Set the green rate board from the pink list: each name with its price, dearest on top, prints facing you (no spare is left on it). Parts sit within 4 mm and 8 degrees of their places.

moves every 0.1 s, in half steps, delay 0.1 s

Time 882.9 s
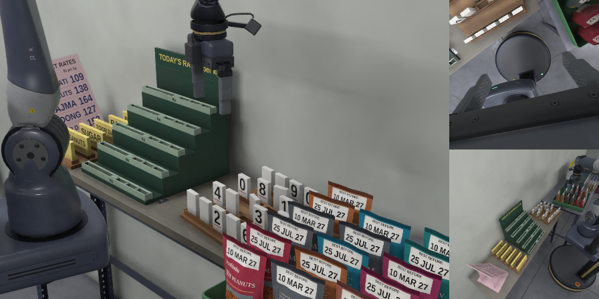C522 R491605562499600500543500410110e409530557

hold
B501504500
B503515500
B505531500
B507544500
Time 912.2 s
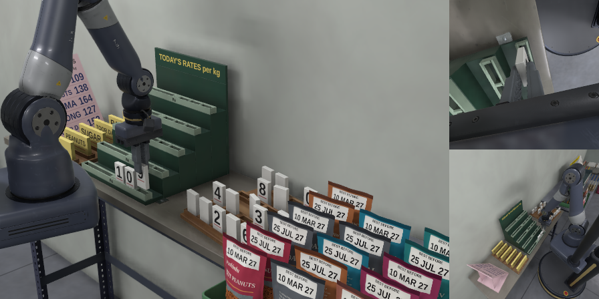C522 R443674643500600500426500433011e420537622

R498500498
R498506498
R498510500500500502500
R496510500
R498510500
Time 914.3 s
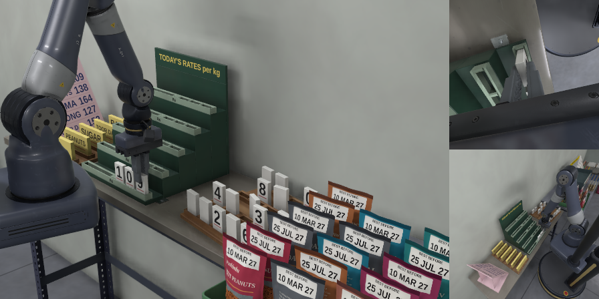C522 R443680643499600500426499433011e426540627

hold
hold
R500494498
R500480496
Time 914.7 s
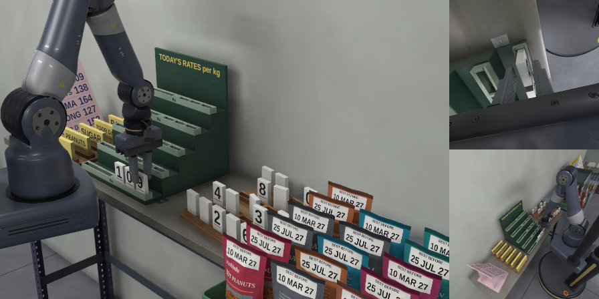C522 R443680643499600500426499433027e425540627

R511466489
R531460474
R552462458
R569470444
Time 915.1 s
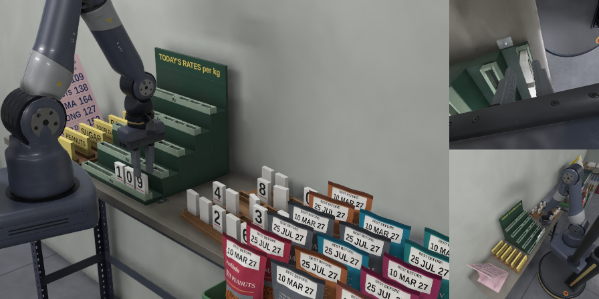C522 R446674640499600500426499433027e422537621

R580478435500502500500
R586486436
R586494436498504500500
R588500438498504498500
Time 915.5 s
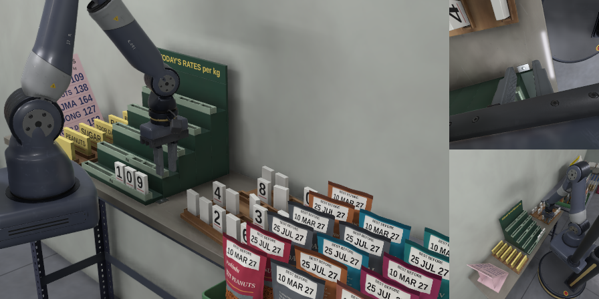C522 R465669626498600501425499434027e428537611

R592502439498504498500
R592504443498504498500
R592508443500504500500
R589510444500504500500
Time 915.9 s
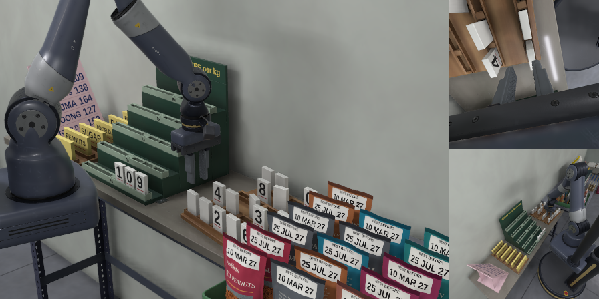C522 R482669615499600500423499436027e436541607

R591510445498504498500
R589508444498504498500
R588506442500506498500
R590504441
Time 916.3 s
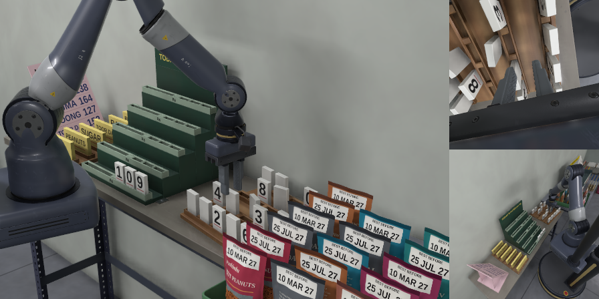C522 R502672603499600500421499438027e448548602

R588502440500504498500
R584502442
R573504448498502500500
R553504462
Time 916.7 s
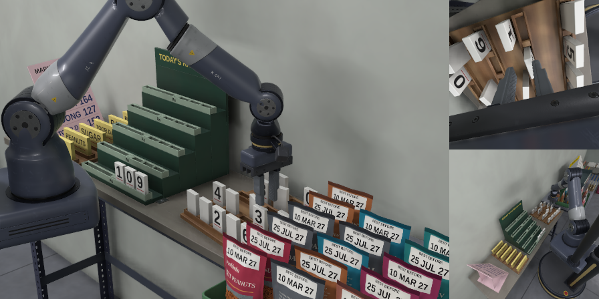C522 R523673589499600501419500441027e461560594

R531504478
R513500490
R502500496500502498500
hold
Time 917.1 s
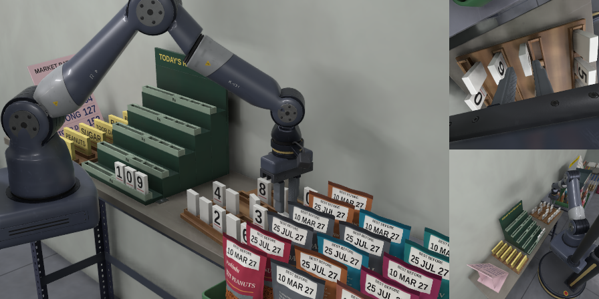C522 R529673585499600500419499441027e464563592

hold
hold
hold
R498498502
R496496501
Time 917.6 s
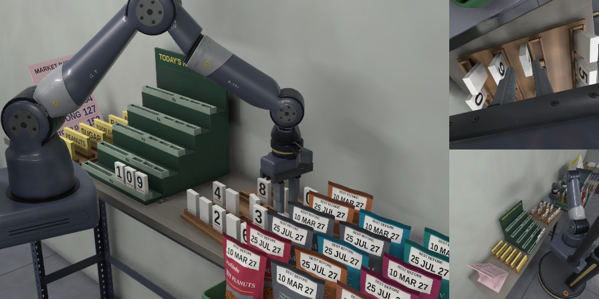C522 R529674585500600500419500442027e463563592

hold
R498498500
hold
R498500500
R496508500
R496520498500498500500
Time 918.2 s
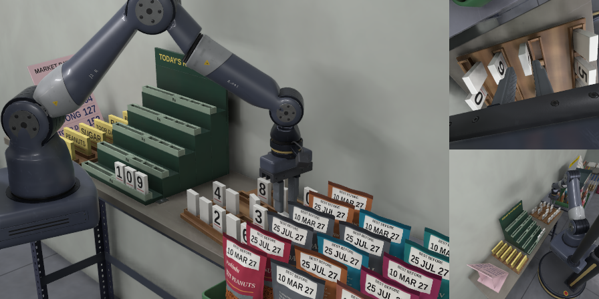C522 R529674585500600500419500442027e463563592

R496526498
R496528498
R498520500
R498514500
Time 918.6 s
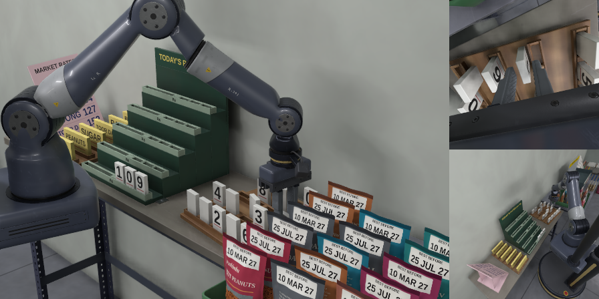C522 R529679585499600500419500441027e465565592

hold
R498502500
R500498500500500500473
hold
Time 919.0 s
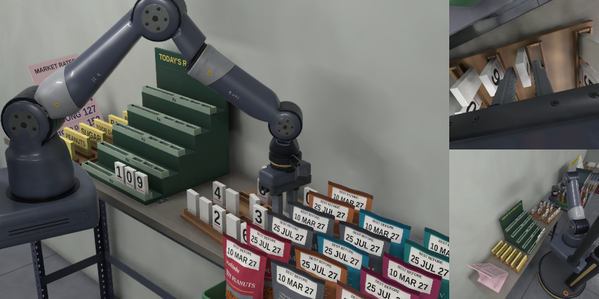C522 R529681585499600500419500441024e466566592

R498498500
hold
hold
hold
hold
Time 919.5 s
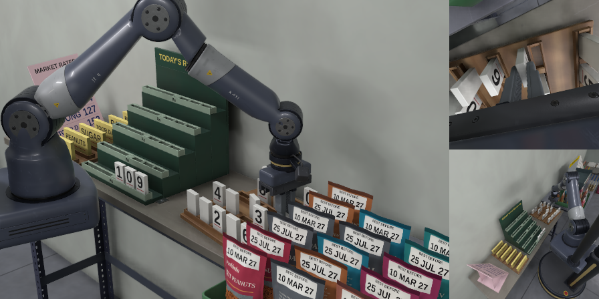C522 R529681585499600500419500441011e466566592

R498484500
R498464500
R498438500
R498418500
R493418505
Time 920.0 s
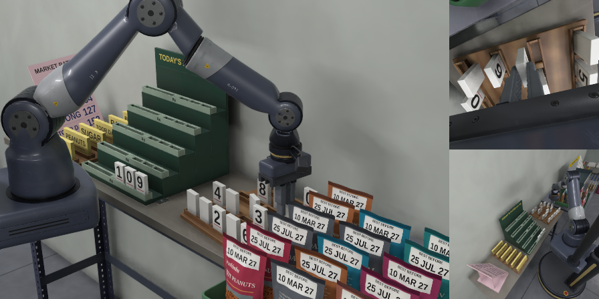C522 R529673585499600500419500441011e463562592

R484434514
R461452536
R439464555
R425472569
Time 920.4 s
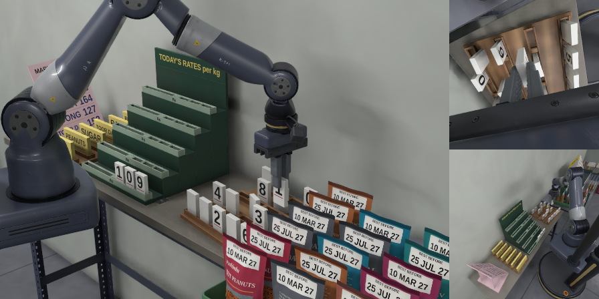C522 R525659588499600500419500441011e455554595

R421480573
R418488577
R420492575502498500500
R418494575502496500500
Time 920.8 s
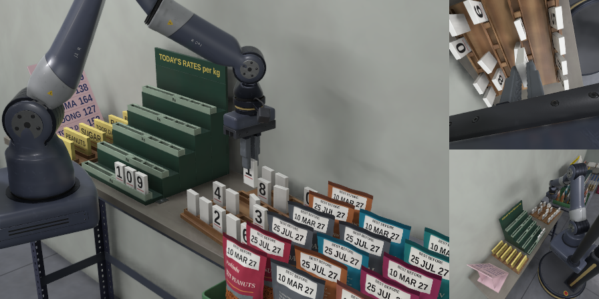C522 R506655606500600500419500441011e439542603

R418498575500496500500
R418502577500496500500
R418506575502496502500
R418508575502496502500
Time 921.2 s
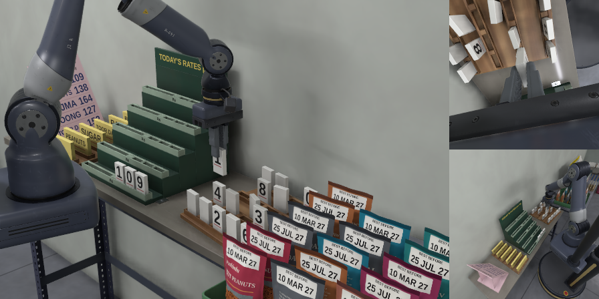C522 R488655622500600499421500438011e428537609

R418512575502496500500
R418514575500494500500
R421516573500494502500
R421516573502496502500
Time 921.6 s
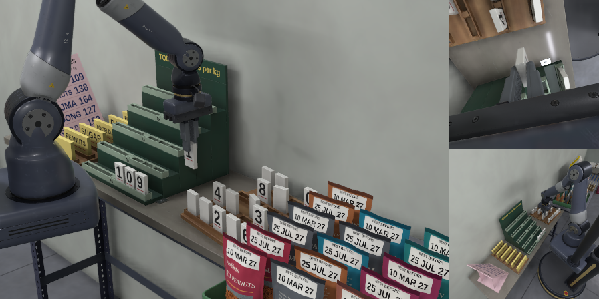C522 R471657638500600499424500435011e420535614

R420516575502496502500
R421512573
R420510575502496500500
R422508575
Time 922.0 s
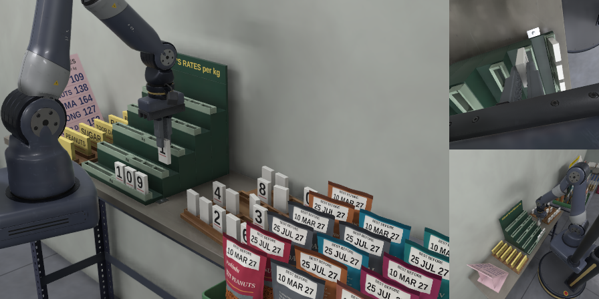C522 R455660652500600499425499434011e416535619

R427508570502498502500
R443506555
R459506541
R479504522
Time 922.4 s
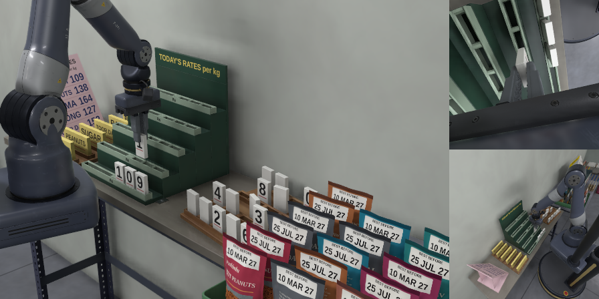C522 R440662666500600499426499432011e411535625

R493500507
hold
hold
hold
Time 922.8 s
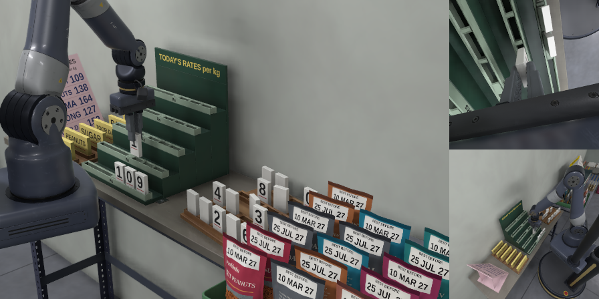C522 R437663669499600500426499432011e411536627

hold
hold
R502500498
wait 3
R500500498
R502504498
R502510498
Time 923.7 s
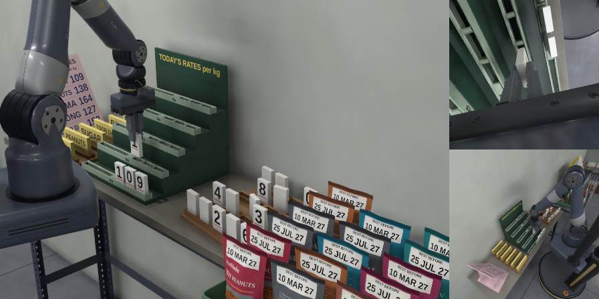C522 R437663669499600500426499432011e411536627

R502512498
R500510498
R500508498
R500510500
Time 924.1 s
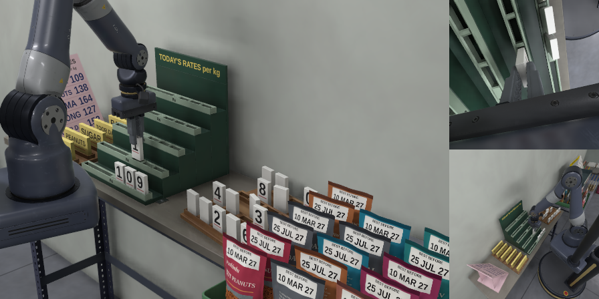C522 R438666669499600500426499432011e413537629

R500510498
R500510498
R500510498
R500510498
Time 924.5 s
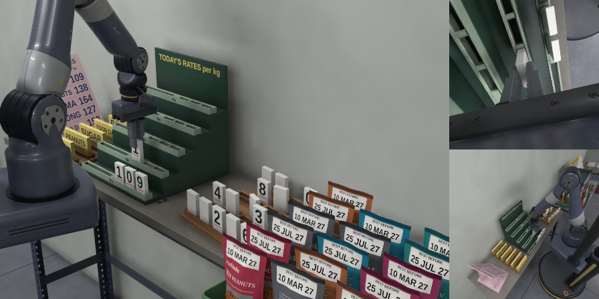C522 R438668669499600500426499432011e414538631

R500510498
R500508498
R500504498
hold
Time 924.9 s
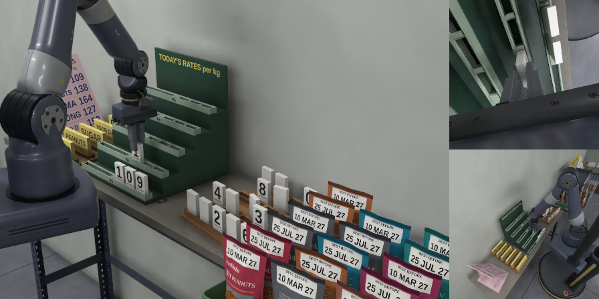C522 R438670669499600500426499432011e415539632

hold
R500502498500500500516
hold
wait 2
R500494498
